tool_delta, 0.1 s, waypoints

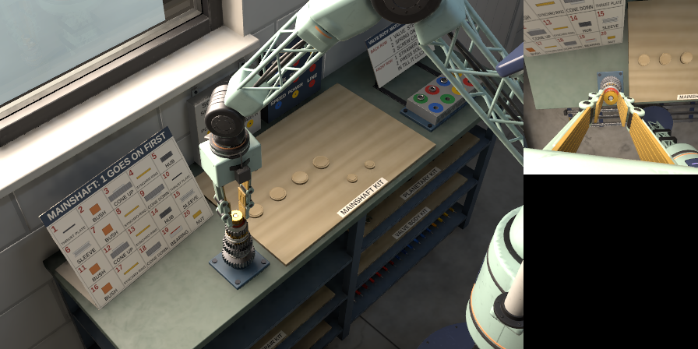R -91 1308 1074, 1 100 0, 85 0 53, 34. Camera 1531, -1 74 68, 100 2 0

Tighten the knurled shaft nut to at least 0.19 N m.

R503499499501500561491
